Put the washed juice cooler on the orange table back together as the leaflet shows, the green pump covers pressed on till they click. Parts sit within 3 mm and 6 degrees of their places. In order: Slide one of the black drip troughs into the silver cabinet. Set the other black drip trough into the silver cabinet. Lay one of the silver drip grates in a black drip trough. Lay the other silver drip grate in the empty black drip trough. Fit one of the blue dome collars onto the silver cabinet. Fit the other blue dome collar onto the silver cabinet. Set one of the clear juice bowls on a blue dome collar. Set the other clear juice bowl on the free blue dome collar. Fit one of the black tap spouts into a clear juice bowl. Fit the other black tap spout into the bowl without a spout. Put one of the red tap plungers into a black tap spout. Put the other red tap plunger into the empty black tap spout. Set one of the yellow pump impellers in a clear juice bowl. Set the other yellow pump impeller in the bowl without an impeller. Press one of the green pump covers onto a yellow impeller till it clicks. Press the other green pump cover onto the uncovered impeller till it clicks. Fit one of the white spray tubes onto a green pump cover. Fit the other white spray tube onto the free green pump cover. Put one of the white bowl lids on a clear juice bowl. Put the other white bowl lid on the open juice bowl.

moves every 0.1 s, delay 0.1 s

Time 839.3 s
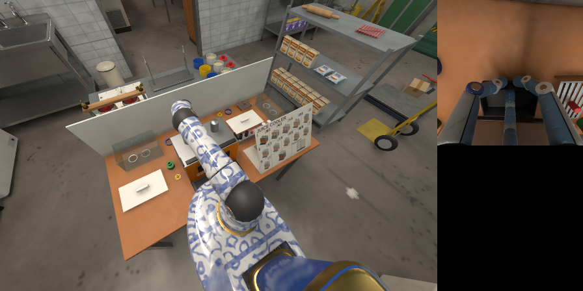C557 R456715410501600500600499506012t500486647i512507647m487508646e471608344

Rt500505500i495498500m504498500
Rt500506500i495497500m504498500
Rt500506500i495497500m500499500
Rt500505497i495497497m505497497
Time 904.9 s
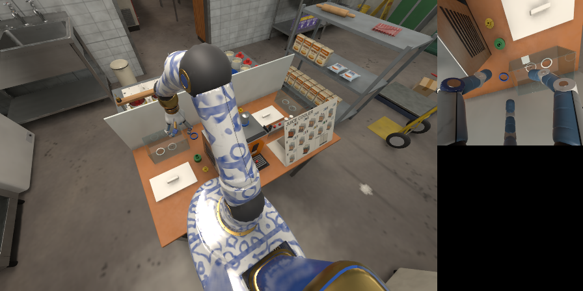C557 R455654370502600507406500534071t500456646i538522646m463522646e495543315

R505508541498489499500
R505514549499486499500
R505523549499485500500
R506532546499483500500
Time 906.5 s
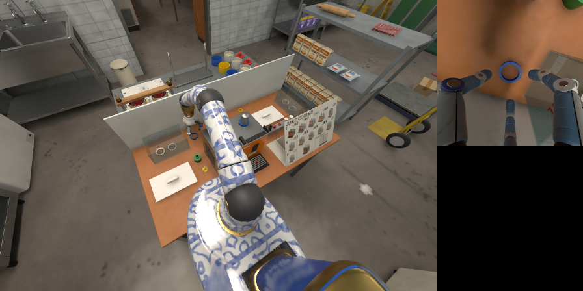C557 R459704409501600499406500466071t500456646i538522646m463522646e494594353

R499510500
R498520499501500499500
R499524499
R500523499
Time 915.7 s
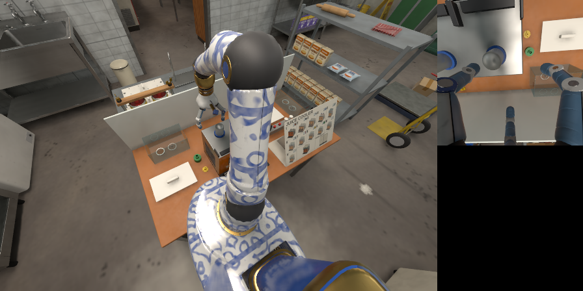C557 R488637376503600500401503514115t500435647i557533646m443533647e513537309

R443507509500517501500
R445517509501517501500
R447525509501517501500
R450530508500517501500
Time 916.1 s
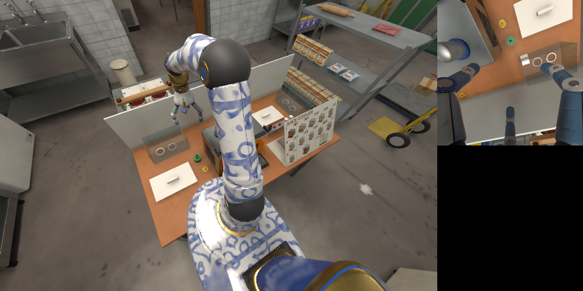C557 R463640380503600499408503540115t500434647i557533646m443533647e502544319

R453535508501517501500
R456538508501517501500
R458540507501517501500
R460543507501517501500
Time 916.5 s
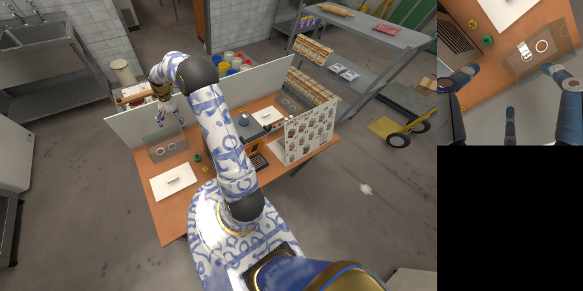C557 R442655383503600499422503562115t500434647i557533646m443533647e488557328

R462544507501516501500
R465544506501515501500
R469541505501514501500
R477533505501511501500
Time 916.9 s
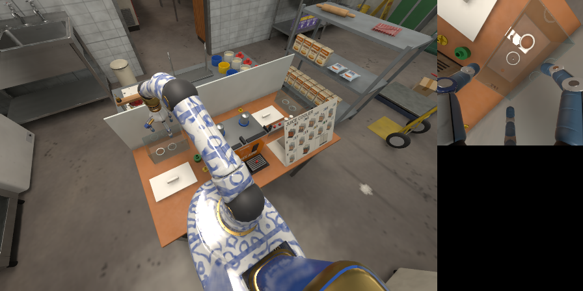C557 R425673386502600498439503580115t500434647i557533646m443533647e474575334

R485522504501507501500
R493511502
R498504501501501501500
hold
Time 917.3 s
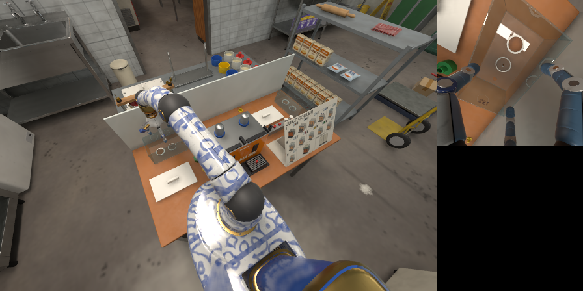C557 R418684388502600499449502586115t500434647i557533646m443533647e468586336

hold
R501510500501501500500
R501521501501502500500
R501525501
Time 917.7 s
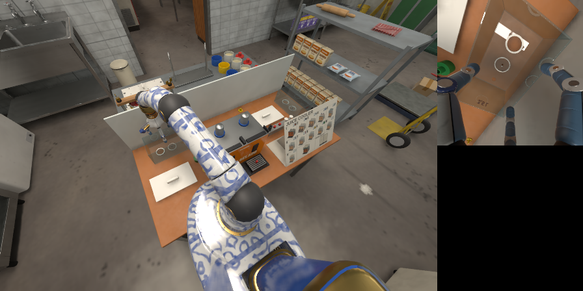C557 R418686388502600500450501587115t500434647i557533646m443533647e467587336

R501524500500501501500
R500519500
R500513500
R500507500
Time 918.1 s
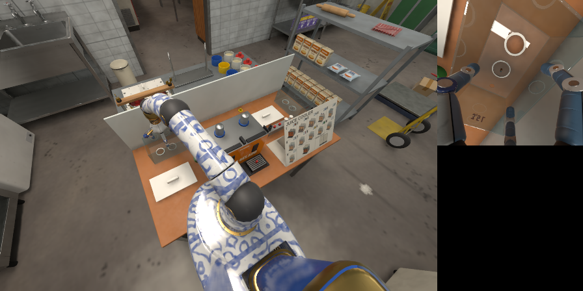C557 R418696388501600500452501588115t500434647i557533646m443533647e466593337

hold
R501500500
hold
Rt500494500i504502501m494503500
Rt500493500i509505499m489506498
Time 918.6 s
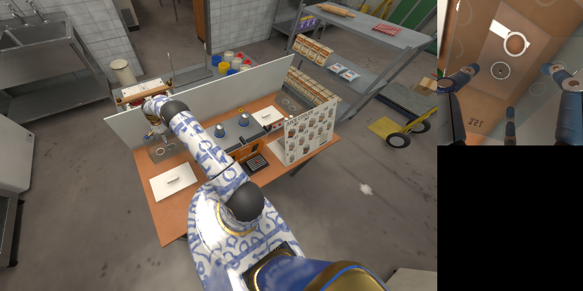C557 R418698388501600500452500587115t500434647i557533646m443533647e466594337

Rt500484495i517510494m482510493
Rt500484495i516510494m483510493
Rt500487496i516510493m486508494
Rt500489496i514511491m486509491
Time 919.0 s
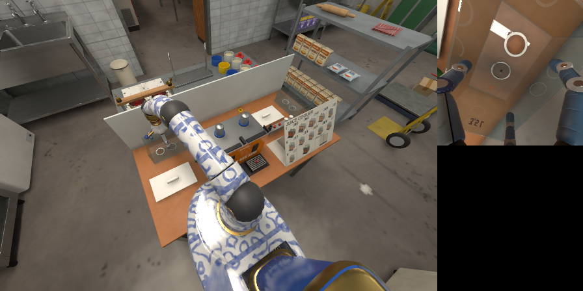C557 R418698388501600500452500587142t500422644i571539643m428541643e466594337

Rt500484493i513513491m487512491
Rt500478489i510516491m489514491
Rt500478489i507518492m493517492
Rt500477488i507519491m494518491
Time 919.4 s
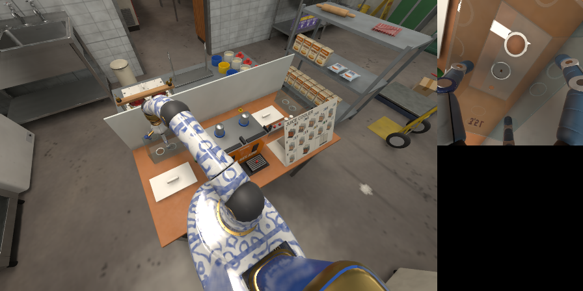C557 R418698388501600499452501587142t500425645i579540641m419541640e466594337

Rt500475488m493519491
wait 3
R500498500
R499489500
R500476500501501500500
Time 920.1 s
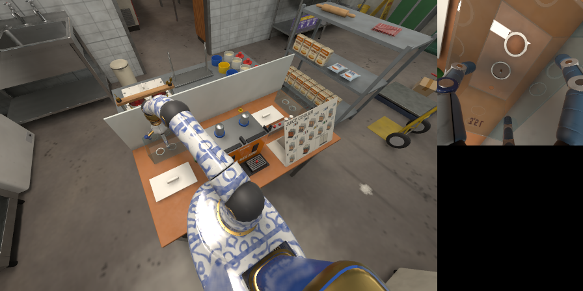C557 R418697388501600500452501587142t500428645i579540642m419541641e466594337

R505465498500503500500
R510457496500507500500
R518451495500512500500
R524447493499515500500
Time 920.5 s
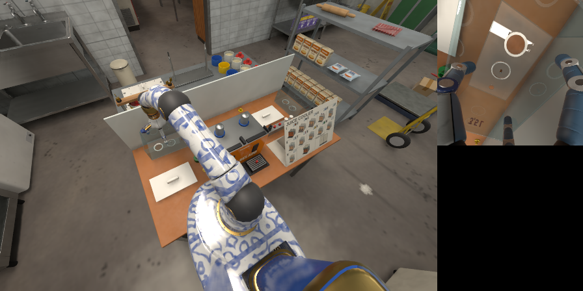C557 R421682387501600501459500591142t500428645i579540642m419541641e469583335

R528445493499517499500
R529446493499518499500
R529446492499518499500
R532447491499518499500
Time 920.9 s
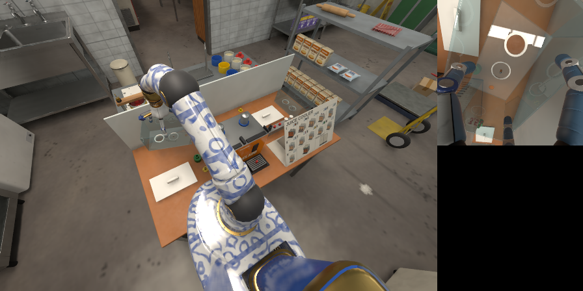C557 R433659384500600501484499599142t500428645i579540642m419541641e477563327

R533448491499518499500
R535449491499518499500
R537451491499519499500
R539453490499520500500
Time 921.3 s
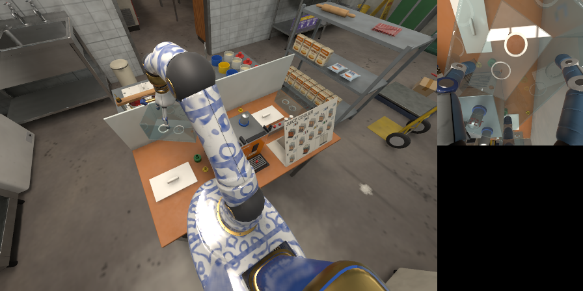C557 R448637380500600500512499599142t500428645i579540642m419541641e488548317

R542457489499520500500
R545460488499520499500
R549466487499520499500
R553472487499520499500
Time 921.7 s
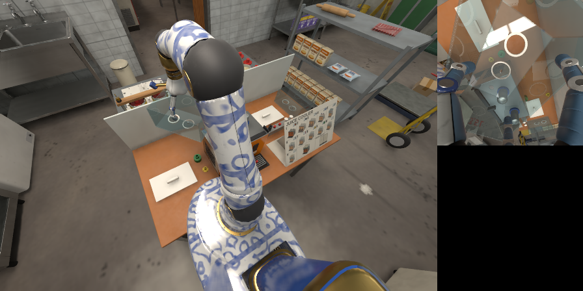C557 R466619375500600500542500591142t500428645i579540642m419541641e499538305

R556481486499519499500
R559490485499519499500
R559497485499519499500
R558502485499519499500
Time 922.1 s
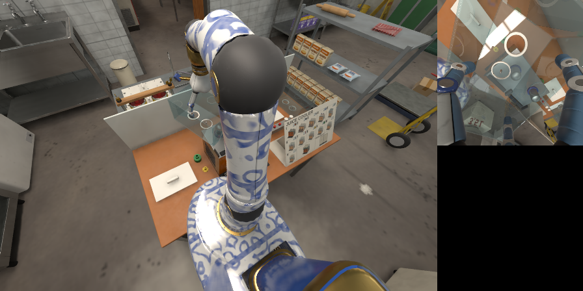C557 R491613368500600500567500574142t500428645i579540642m419541641e510532293

R552507487499518499500
R544512489499517499500
R530515492499513499500
R516515496500509500500
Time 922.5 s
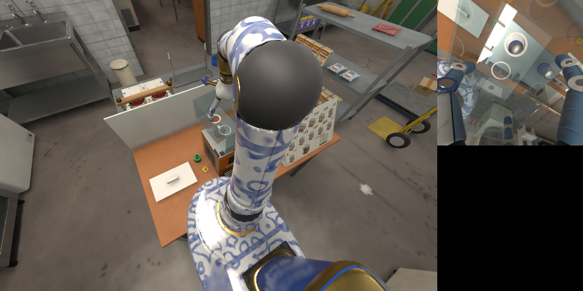C557 R511618362500600500584500554142t500428645i579540642m419541641e517530286

R507509498500505500500
hold
hold
hold
R500502500
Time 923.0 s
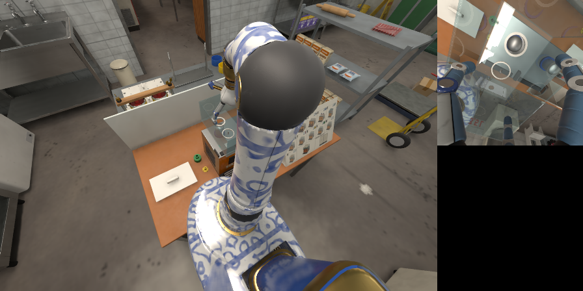C557 R514621361500600500587500549142t500428645i579540642m419541641e518530286

R500505500
R499507500
R499507500
R500506500
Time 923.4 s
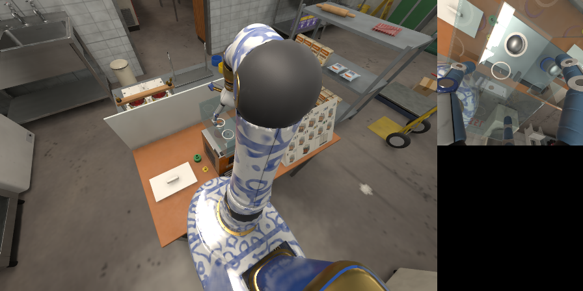C557 R514624362501600500587500549142t500428645i579540642m419541641e517530286

R501505499
R500505499
R500505500
R500505500
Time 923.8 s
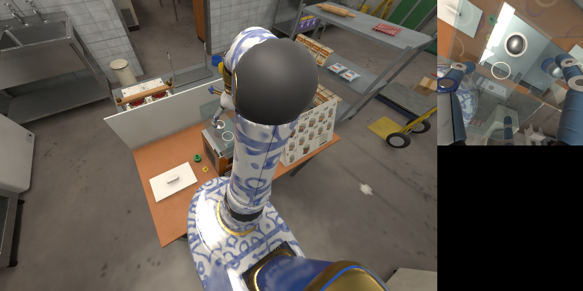C557 R514627361501600500587500549142t500428645i579540642m419541641e517530288

R500505500
R500508500
R500511500
R500513500
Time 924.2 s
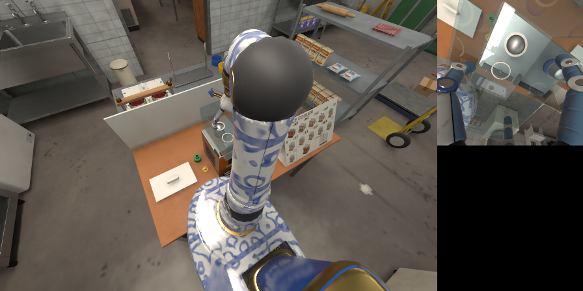C557 R514631362501600500587500549142t500428645i579540642m419541641e516531289

R500512500
R500509500500500500500
R500506500
R500505500
